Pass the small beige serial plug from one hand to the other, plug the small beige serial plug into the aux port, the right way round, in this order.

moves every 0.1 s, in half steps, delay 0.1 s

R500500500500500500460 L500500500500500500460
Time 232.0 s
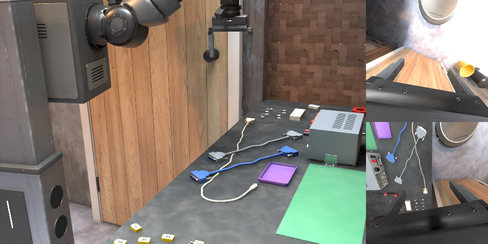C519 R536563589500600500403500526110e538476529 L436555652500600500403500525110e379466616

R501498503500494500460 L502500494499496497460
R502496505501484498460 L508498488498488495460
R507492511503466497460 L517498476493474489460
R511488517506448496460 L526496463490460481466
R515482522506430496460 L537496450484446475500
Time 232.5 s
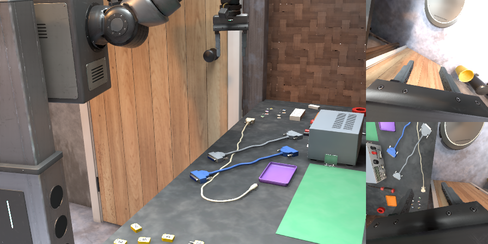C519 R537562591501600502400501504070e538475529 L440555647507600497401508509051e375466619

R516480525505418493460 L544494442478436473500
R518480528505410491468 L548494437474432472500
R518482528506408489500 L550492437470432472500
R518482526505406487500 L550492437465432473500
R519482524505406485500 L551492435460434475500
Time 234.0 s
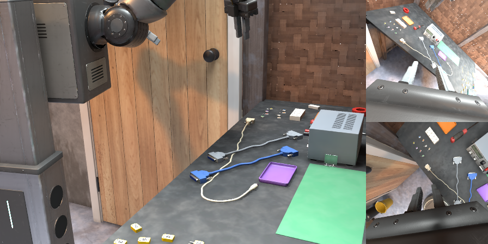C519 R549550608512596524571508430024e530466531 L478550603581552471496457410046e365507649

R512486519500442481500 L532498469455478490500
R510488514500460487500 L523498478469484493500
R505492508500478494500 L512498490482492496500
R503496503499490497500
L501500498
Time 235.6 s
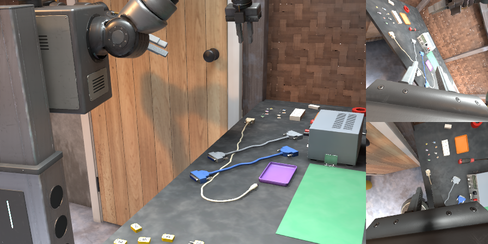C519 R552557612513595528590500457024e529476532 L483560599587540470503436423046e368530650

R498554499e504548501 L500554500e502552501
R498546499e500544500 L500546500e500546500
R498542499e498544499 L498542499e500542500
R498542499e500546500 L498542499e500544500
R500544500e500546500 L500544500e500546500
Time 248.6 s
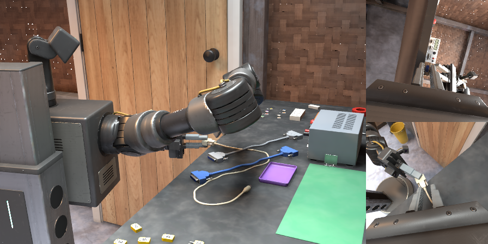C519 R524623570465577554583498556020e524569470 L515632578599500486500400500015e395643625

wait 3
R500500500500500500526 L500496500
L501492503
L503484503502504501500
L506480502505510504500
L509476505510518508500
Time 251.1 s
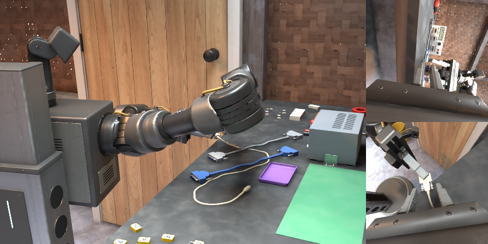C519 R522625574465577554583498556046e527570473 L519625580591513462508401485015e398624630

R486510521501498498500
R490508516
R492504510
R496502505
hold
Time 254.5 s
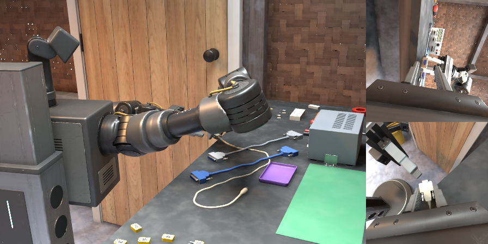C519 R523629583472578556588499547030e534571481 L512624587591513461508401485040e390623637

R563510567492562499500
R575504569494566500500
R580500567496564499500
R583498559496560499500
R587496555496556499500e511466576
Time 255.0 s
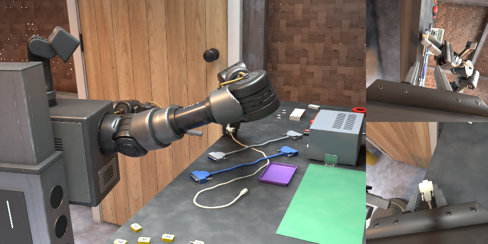C519 R540631599502582558600500497030e541568499 L512624588591513461508401485040e390623637

R588494544498552499500e502462571
R590492534498552499500e497460563
R591488513500558500500
R587488495500564500500
R578484473501570498500
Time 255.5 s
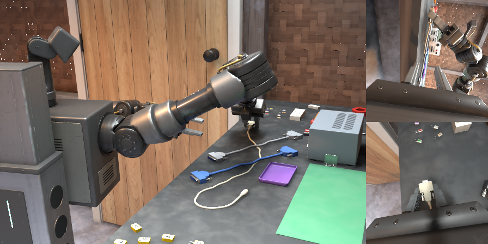C519 R562630607527583549587501451030e541559514 L512624588591513461508401485040e390623637

R567480454499576497500
R560480439499580497500
R555484430498580499500
R550488425499578502500
R548494420499578504500
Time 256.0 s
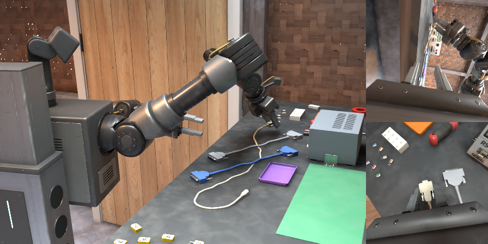C519 R578626594552583521538500407030e535549522 L511624588591513461508401485040e390623637

R546498414499580504500
R540500412498580506500e488482540
R534500417500572506500e485480537
R529500425500562506500e490488528
R520500444501546504500e498498518
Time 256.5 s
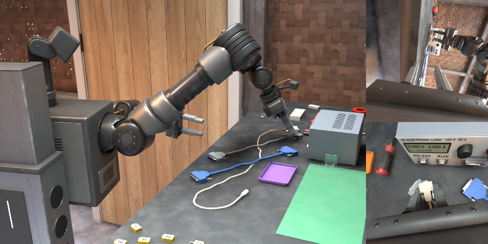C519 R589625573550586486473501404030e532545530 L512624588591513461508401485040e390623637

R514502462501532503500e497498514
R507500481499516502500e496494511
hold
hold
hold
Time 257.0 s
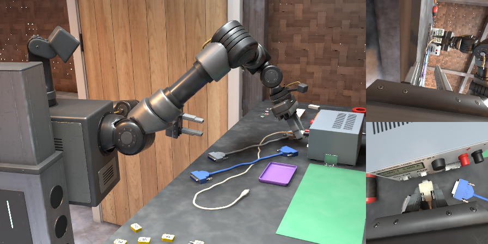C519 R591626566544587477454500411030e532544533 L511624588591513461508401485040e390623637

hold
R501498498501502503500
R503500497502504505500
R506502494505506508500
R509502493507508511500
R511500493507508511500
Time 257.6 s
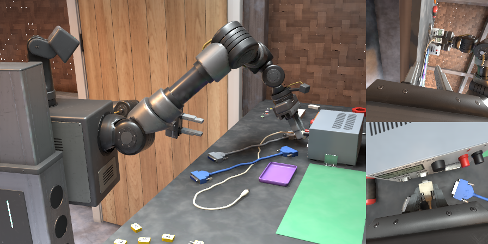C519 R592626566541588478452500412030e533545532 L511624588591513461508401485040e390623637

R511500493504506508500
R508498496
R505494498
R504492499
R506492500499500497500
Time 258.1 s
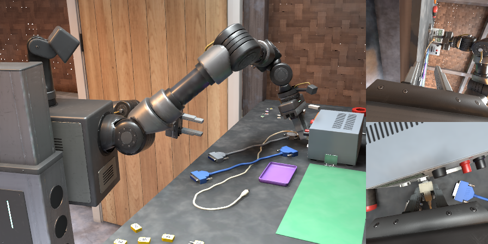C519 R594626565535592479449500414030e534547532 L511624588591513461508401485040e390623637

R508496503498500495500
R509498503496500492500
R510500501495494490500
R508502496494490487500
R508502495495488485500
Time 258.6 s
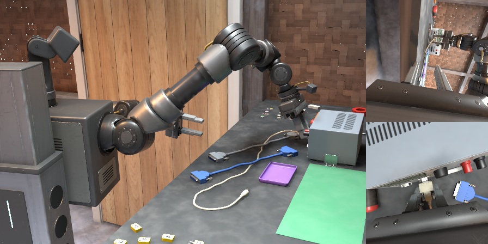C519 R595626565538590477450499413030e533546533 L511624588591513461508401485040e390623637

R508502495496490488500
R508502495
hold
hold
R510500495
R513500494
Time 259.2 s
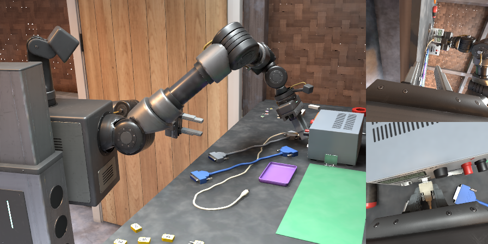C519 R595626565544587478455500411030e533546532 L511624588591513461508401485040e390623637

R515500493
R518500492
R520500490
R523500489
L503500499
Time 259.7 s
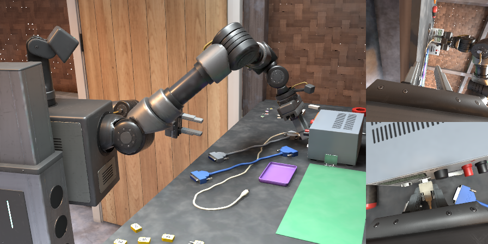C519 R596626564543588478455500411030e533546532 L511623588591513461508401485040e390623637

hold
R518500492 L504502499502498501500
R515500495
R508500496
R503500499
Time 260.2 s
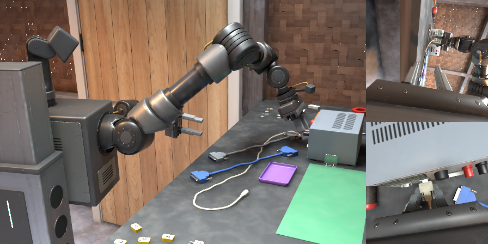C519 R596626564543588478454500411030e533546532 L511623588591514462508401485040e390623637

R498500499 L501500498
R496500501
hold
L498498499
R495498502
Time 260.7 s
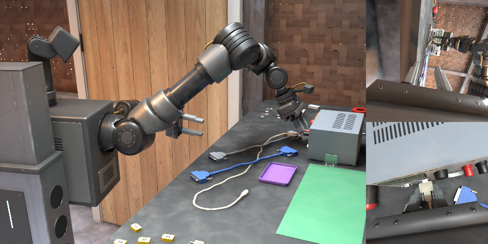C519 R596626564545586478455501411030e533546531 L512624588591514462508402485040e390623637

hold
hold
R495498502499500502519
hold
hold
R496498501 L500500500500502500500
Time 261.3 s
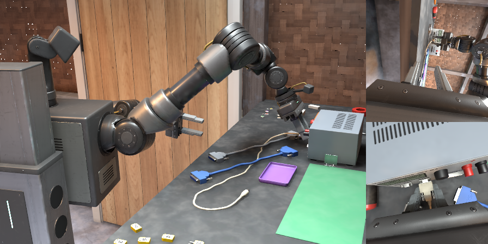C519 R595626565545587477455500411037e533546532 L512624588591514462508402485040e390623637

L500500500
hold
R500500500
hold
R497498501
R495496502
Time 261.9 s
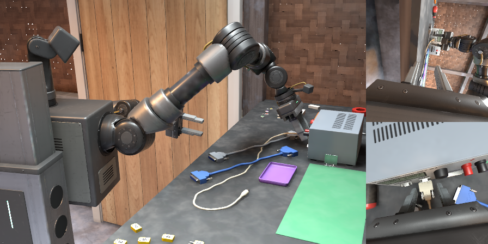C519 R595626565544587477455500411049e533545532 L512624588591514461508402485040e390623637

R489490507
R481480510
R469468514
R459458519
R451452523
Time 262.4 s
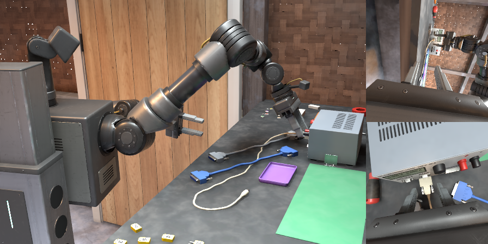C519 R590621567545587477455500411049e529541533 L512624588591514461508402485040e390623637

R446448527
R451452525
R464464519
R480478510
R492492504
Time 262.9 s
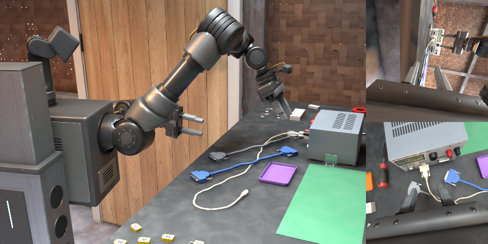C519 R580611572545586477455500411049e523535535 L511623588591514461508402485040e390623637

hold
hold
hold
hold
hold
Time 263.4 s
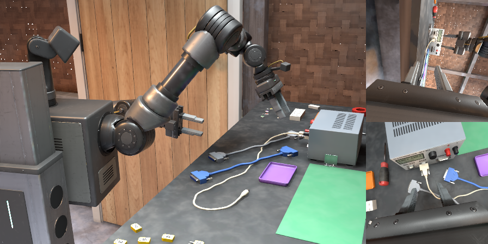C519 R579610573544587477455500411049e522535535 L512624588591514461508402485040e390623637

hold
hold
hold
hold
hold
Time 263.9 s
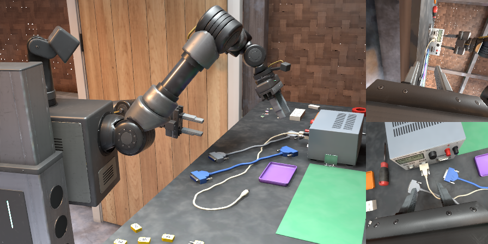C519 R579610573544587477455500411049e522535535 L512624588591514461508402485040e390623637

done
